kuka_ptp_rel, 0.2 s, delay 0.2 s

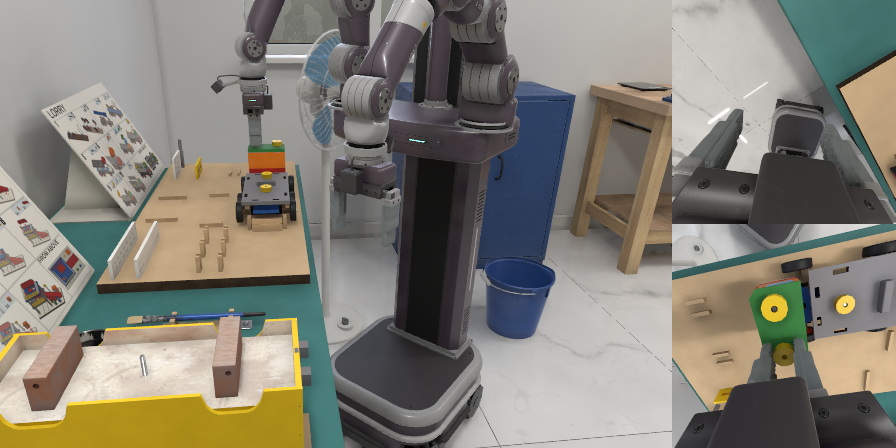R joints 26 2 30 121 0 27 -161, 308 -307 161, 0 0 -100, 71 70 0, 25. L joints -1 37 20 79 0 44 1, 524 184 124, 0 0 -100, 0 -100 0, 94. Torso joints 711. Base. Camera 1187 648 483, -72 -57 -40, -62 78 1

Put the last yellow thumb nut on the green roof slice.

R: PTP_REL {A1 -0.18, A2 -0.28, A3 0.12, A4 0.26, A5 -0.36, A6 -0.50, A7 11.51}
R: GRIP(15.8)
